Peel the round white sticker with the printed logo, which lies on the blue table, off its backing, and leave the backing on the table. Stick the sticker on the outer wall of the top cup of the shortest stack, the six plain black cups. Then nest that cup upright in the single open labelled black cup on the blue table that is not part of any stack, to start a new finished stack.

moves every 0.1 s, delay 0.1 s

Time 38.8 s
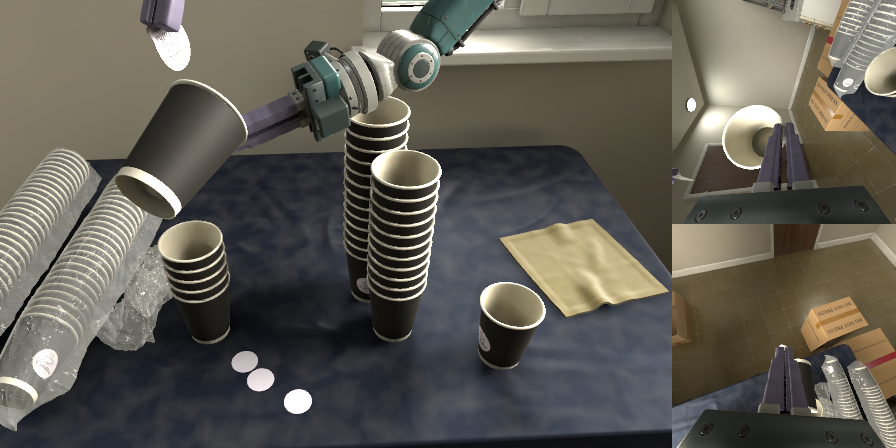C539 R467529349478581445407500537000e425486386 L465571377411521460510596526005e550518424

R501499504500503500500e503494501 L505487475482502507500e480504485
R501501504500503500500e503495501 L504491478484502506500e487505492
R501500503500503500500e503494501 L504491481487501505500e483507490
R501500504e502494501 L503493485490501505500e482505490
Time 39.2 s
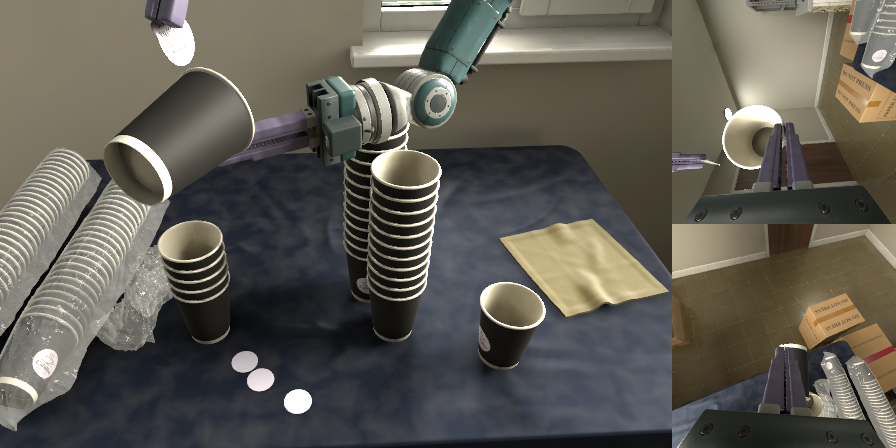C539 R467529350476581446408499540000e427484387 L467567368408503460502600502005e543521419

R500499503500502500500e502494501 L502493488491501504500e483503490
R500500502e501497500 L501496492494500502500
R500500501e501498500
hold
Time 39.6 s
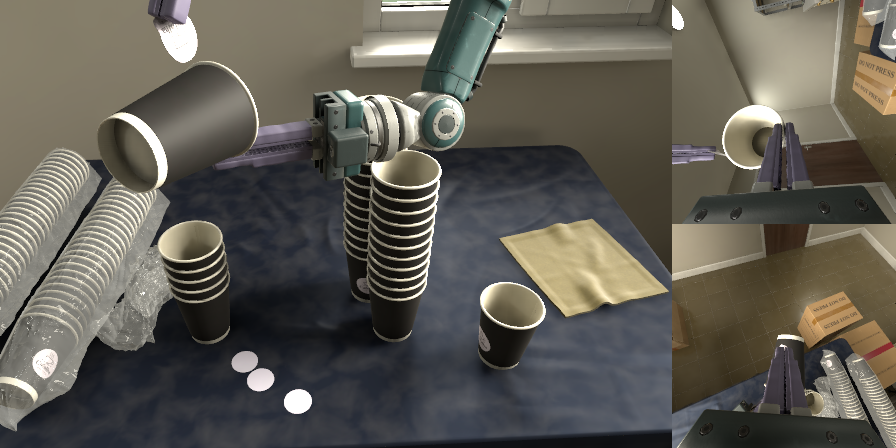C539 R468529351475581447410500543000e427482387 L468564363408493461497599490005e538523415

hold
hold
R500506499501502499500e502500501
R500512497502504499500e503499501
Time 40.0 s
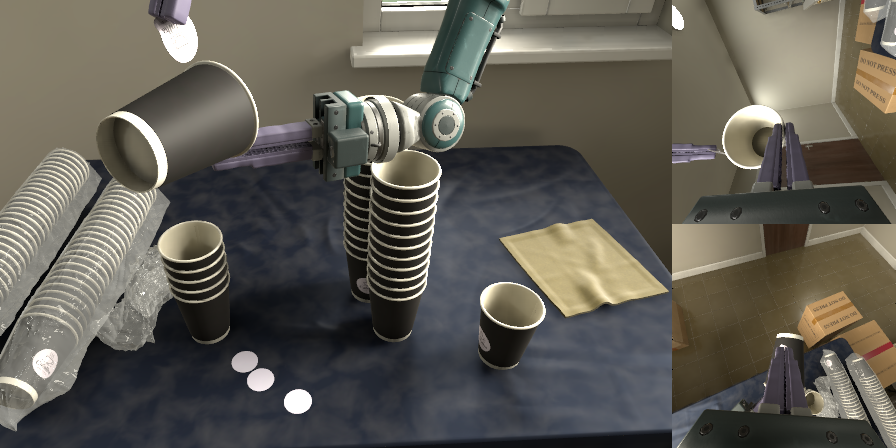C539 R468529352474581447410500543000e427481387 L468564363408493461497599490005e537522415

R500515497e503501501
R500513499e501501501
R500512501e499505500
R499509501
